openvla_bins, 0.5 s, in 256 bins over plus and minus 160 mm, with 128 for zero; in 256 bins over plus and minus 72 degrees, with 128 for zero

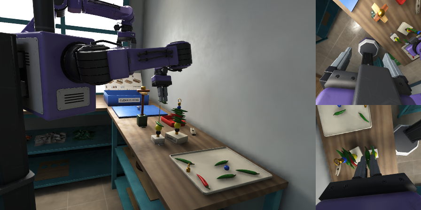R 28 -28 984, 9 99 -12, -91 4 -40, 13. L -181 -285 1083, -6 97 23, 81 18 -56, 94. Base. Camera 426, 6 -97 -23

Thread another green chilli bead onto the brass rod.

120 133 124 128 128 128 23 128 128 128 128 128 128 255 128 128 128
